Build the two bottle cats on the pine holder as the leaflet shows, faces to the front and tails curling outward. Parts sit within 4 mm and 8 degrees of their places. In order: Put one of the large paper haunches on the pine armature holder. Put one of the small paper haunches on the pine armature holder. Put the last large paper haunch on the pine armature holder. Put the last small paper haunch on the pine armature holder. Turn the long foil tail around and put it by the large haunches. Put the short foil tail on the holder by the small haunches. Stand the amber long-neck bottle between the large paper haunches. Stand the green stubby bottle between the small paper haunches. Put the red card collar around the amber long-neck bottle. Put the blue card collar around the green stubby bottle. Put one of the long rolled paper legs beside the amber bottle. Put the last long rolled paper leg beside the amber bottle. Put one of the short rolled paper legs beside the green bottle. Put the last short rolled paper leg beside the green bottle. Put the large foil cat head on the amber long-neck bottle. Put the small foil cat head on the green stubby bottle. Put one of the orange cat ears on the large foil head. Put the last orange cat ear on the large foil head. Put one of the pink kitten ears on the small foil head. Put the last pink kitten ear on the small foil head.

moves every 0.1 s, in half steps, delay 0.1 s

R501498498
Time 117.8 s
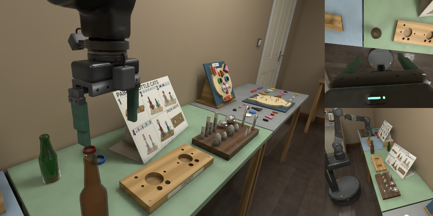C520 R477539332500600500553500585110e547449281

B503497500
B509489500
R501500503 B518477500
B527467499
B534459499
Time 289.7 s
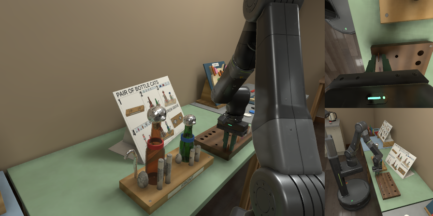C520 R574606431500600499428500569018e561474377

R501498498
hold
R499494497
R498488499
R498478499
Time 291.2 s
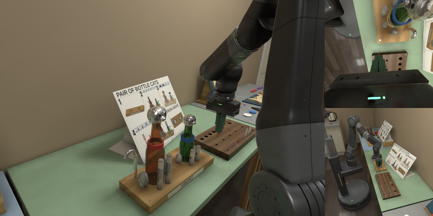C520 R554578418500600500428500569000e557461344

R423436449
R423434449
R422434450
R422436450
R423436453
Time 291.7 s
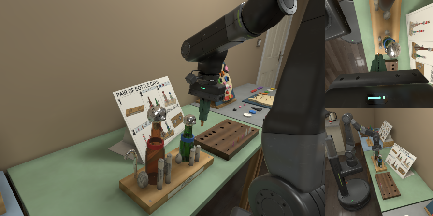C520 R532559403500600500428500569000e561458326

R423434453
R423432453
R423432453
R423434453
R422438450
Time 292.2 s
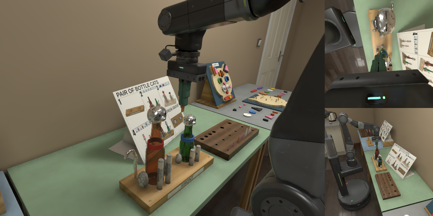C520 R512541391500600500428500569000e566458320

R424442451
R431454456
R444474466
R462496477
R483516490
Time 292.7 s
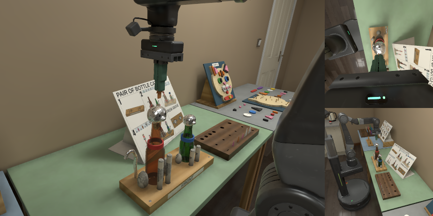C520 R496532380500600500428500569000e565458321

R497524498
R502520501
R500512500499500502500
R500508500
hold
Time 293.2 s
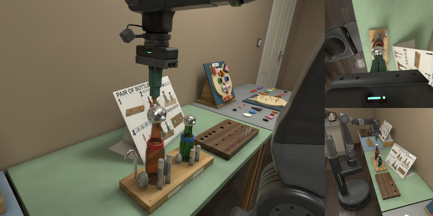C520 R496537380499600499428500569000e564458321

R500502500
hold
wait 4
R502500501
hold
hold
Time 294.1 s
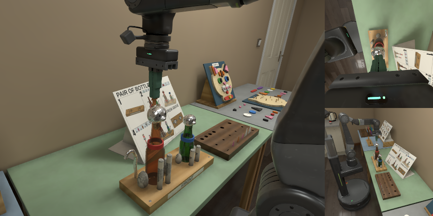C520 R496537380499600499428500569000e564458321

hold
R500504500
R500508500
R501510498502502501500
R501510498
R501514498
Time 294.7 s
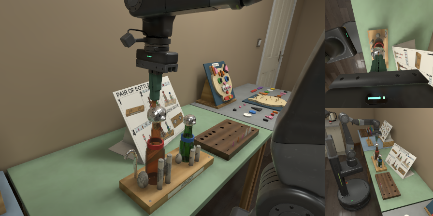C520 R496539380499600500428499570000e564458321

R500518500
R500516500
R500512500
hold
hold
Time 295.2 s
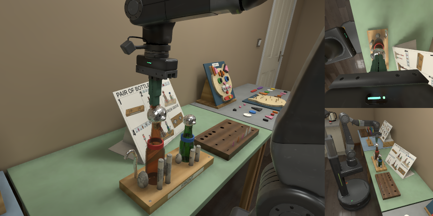C520 R496543380499600500428499570000e563458322

hold
R501500498500500500514
hold
hold
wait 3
R500494500
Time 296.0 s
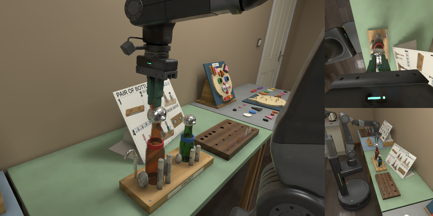C520 R496543380499600500428499570014e563458322

R500486500
R500474500
R500462500
R512462507
R529476522
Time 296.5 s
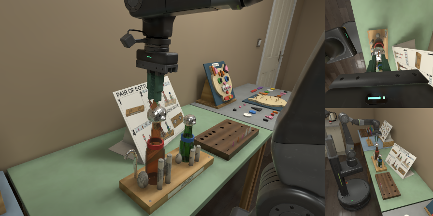C520 R496536380499600500428499570014e565458321

R551496540
R570518554
R580534561
R580546561501498498500
R580552558501498498504
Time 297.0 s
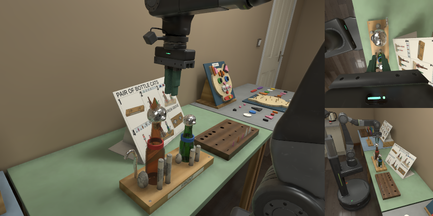C520 R514541395499600499428499569014e564458321

R581556556501500498500
R581554556
R581554556
R582556554
R582556554
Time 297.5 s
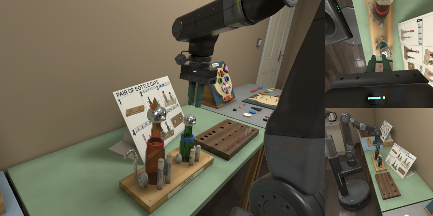C520 R535555410499600499428500569018e560459330

R579556555
R579556555
R582556554
R582554554
R580556553
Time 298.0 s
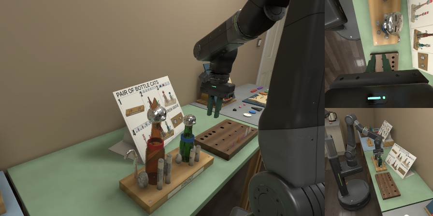C520 R556570425499600499428500569018e558462347

R580556553
R580556553
R582554554
R581556552502500497500
R579558551
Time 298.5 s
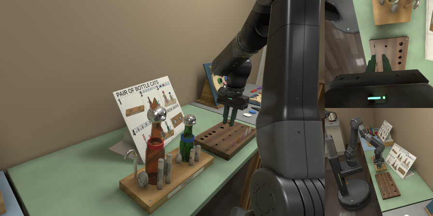C520 R578585439499600499428500569018e563469368

R572562546
R562566540
R542562528
R519552511
R503538499
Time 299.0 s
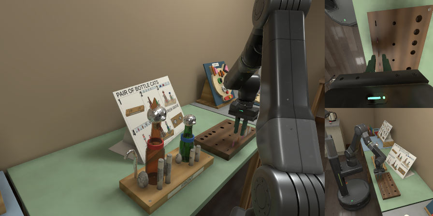C520 R591600449500600500428500569018e570479385

R498530496
R498520499
R500512500
hold
hold
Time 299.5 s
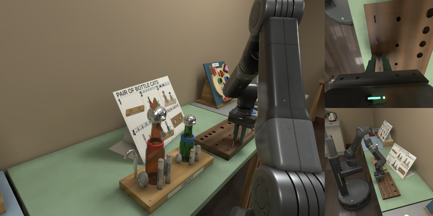C520 R591606449500600500428500569018e570481388

hold
hold
R499500497500498500482
hold
R499500497500500500500
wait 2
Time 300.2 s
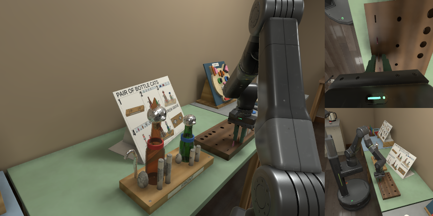C520 R591607448500600500427500569001e570481388

R500498500
R500496500
R498490499
R499482497
R499472497
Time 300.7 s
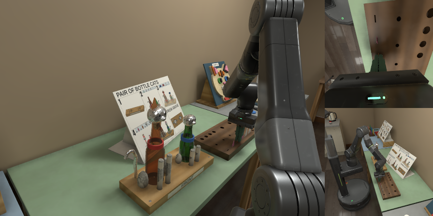C520 R591605449500600500427500569000e570480387

R498460496
R479448485
R458442472
R441438459
R431436451
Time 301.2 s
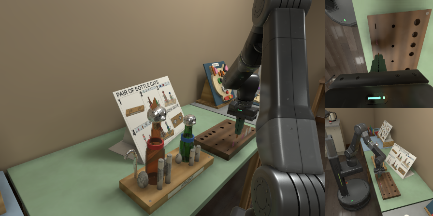C520 R584591443500600500427500569000e566472375

R426436448
R425438447
R422438448
R421440445
R421442445
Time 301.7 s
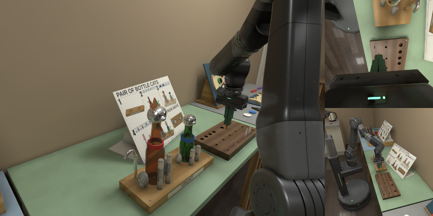C520 R566576431501600500427500569000e559463353

R421442445
R421442445
R421442445
R421442445
R421442445
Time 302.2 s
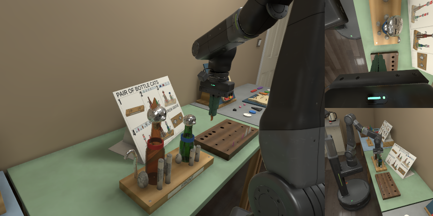C520 R543560415501600501427500569000e559459334

R421442445
R421444445
R418444446
R418444446
R419444444
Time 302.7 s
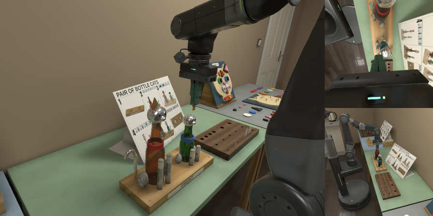C520 R524546402501600501427500569000e563458322

R418446446
R422450448
R429458452499500502500
R440472461
R455486470
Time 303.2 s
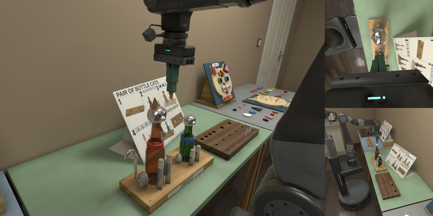C520 R504533387500600501427500569000e566458320

R474506484
R491520495
R498522499
R500516500
R500510500
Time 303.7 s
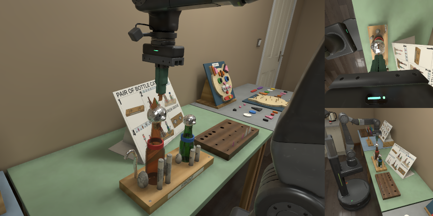C520 R500536385500600500428500569000e564458321

R500506500
R500504500
hold
hold
hold
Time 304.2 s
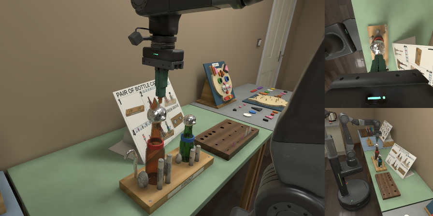C520 R500537385500600500427500569000e564458321

R501502498
R501506498500502500500
R501508498
R501510498
R500514500
R500518500
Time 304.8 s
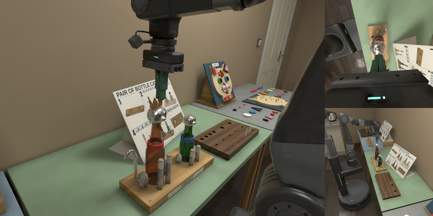C520 R500540384500600500428500569000e564458322

R500516500
R501512498
hold
R500502500
hold
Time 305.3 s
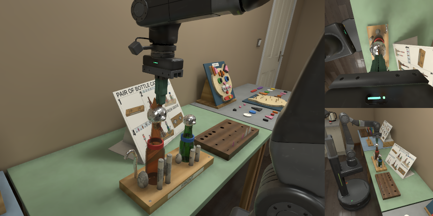C520 R500543384500600500428500569000e563458322

hold
R500498500500500500514
hold
hold
R501500498
R501498498
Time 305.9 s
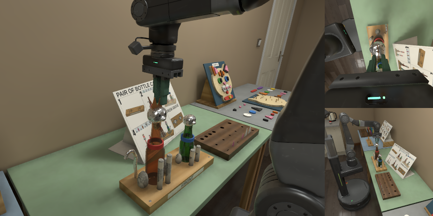C520 R500543384500600500428500570014e563458322

R501490498
R500480500
R500468500
R503460502
R518466513
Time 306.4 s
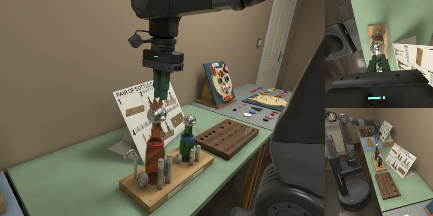C520 R500536385500600500428500570014e564458321

R534484528
R554508542
R569528549
R578544552
R581554552502500501504
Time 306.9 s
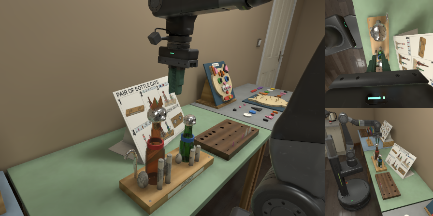C520 R517541397499600500428500570014e564458321

R579558551
R578560550501500498500
R578562550
R579564548
R579564548
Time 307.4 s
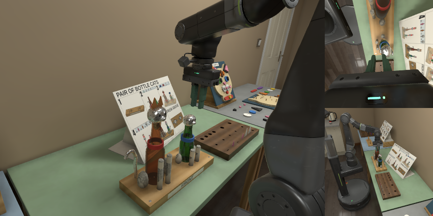C520 R535556409499600500428500570018e560459329

R579564548
R577566547
R577566547
R577566547
R576564549
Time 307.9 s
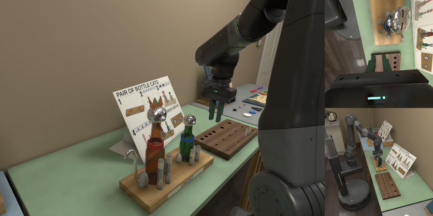C520 R556573422499600500428500570018e558461347

R576566549501498498500
R575566546
R575568543
R572570544
R563568538
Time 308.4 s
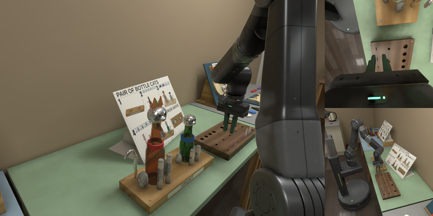C520 R576591435499600499428500569018e562469369

R551564531
R527552517
R509542505
R500530500
R498522499
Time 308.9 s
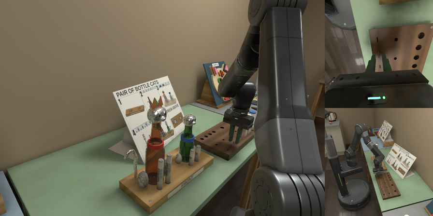C520 R583605440500600500428500569018e565476381

R499514497
R499508497
hold
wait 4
R499498497
hold
